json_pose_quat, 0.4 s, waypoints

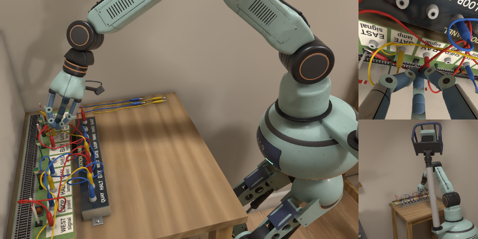R 657 -78 98, 45 13 -89, 16 96 22, 0, tips 0 -6 148, 6 4 149, -5 4 149. Base. Camera 557 744 612, -24 -80 -55, -96 29 0
{"arm": {"position": [0.657, -0.078, 0.098], "rotation": [0.221, 0.103, 0.965, 0.093], "gripper": 0.000, "thumb": [0.000, -0.006, 0.148], "index": [0.006, 0.004, 0.149], "middle": [-0.005, 0.004, 0.149]}, "base": [0.000, 0.000, 0.000]}

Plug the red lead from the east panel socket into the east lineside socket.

{"arm": {"position": [0.659, -0.078, 0.100], "rotation": [0.219, 0.103, 0.966, 0.094], "gripper": 0.002, "thumb": [0.000, 0.005, 0.143], "index": [-0.008, -0.005, 0.140], "middle": [0.009, -0.005, 0.140]}}
